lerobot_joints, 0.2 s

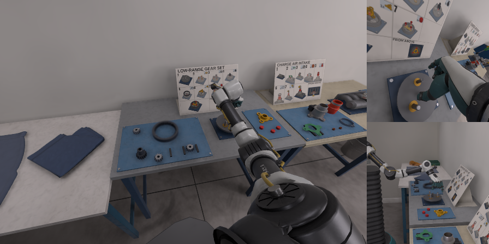R joints 30 42 67 7 -78 51, 485 -642 96, 0 0 -100, 40 -92 0, 57, tips 15 -2 124, 15 96 126, 6 43 75, -10 40 66, -22 39 60. Torso joints 401. Base. Head -33 43. Camera 66 -51 640, 60 -39 -69, -54 -84 0
{"j1.pos": 30.4, "j2.pos": 41.6, "j3.pos": 67.4, "j4.pos": 7.3, "j5.pos": -78.3, "j6.pos": 51.0, "grip.pos": 59, "thumb_x.pos": 15.2, "thumb_y.pos": -2.0, "thumb_z.pos": 124.4, "index_x.pos": 15.4, "index_y.pos": 96.2, "index_z.pos": 125.9, "middle_x.pos": 6.1, "middle_y.pos": 43.5, "middle_z.pos": 74.6, "ring_x.pos": -9.7, "ring_y.pos": 40.0, "ring_z.pos": 66.1, "little_x.pos": -21.5, "little_y.pos": 39.2, "little_z.pos": 59.6, "t1.pos": 401.1, "forward.pos": 0.0, "left.pos": 0.0, "turn_left.pos": 0.0, "pan.pos": -32.9, "tilt.pos": 43.1}

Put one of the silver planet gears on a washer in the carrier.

{"j1.pos": 23.3, "j2.pos": 43.9, "j3.pos": 78.5, "j4.pos": 12.3, "j5.pos": -80.5, "j6.pos": 54.7, "grip.pos": 42, "thumb_x.pos": 15.2, "thumb_y.pos": 10.7, "thumb_z.pos": 124.4, "index_x.pos": 15.4, "index_y.pos": 85.3, "index_z.pos": 125.7, "middle_x.pos": 6.1, "middle_y.pos": 43.4, "middle_z.pos": 74.5, "ring_x.pos": -9.8, "ring_y.pos": 40.0, "ring_z.pos": 66.2, "little_x.pos": -21.3, "little_y.pos": 39.3, "little_z.pos": 59.6, "t1.pos": 401.1, "forward.pos": 0.0, "left.pos": -0.1, "turn_left.pos": 0.0, "pan.pos": -32.9, "tilt.pos": 43.1}
